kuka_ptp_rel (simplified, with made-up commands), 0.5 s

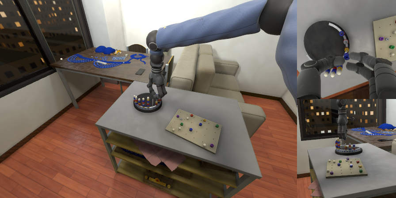R joints 114 13 -116 91 -69 22 -59, 812 19 129, 1 -1 -100, -71 -71 0, 6, tips 0 -16 159, 15 16 161, -15 10 158. Torso joints 555. Base. Camera 143 5 623, 78 7 -62, 9 -100 0

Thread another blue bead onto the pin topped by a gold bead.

PTP_REL {A1 -1.05, A2 0.01, A3 -0.39, A4 -0.27, A5 0.55, A6 -0.92, A7 -0.18}
GRIP(0.0)
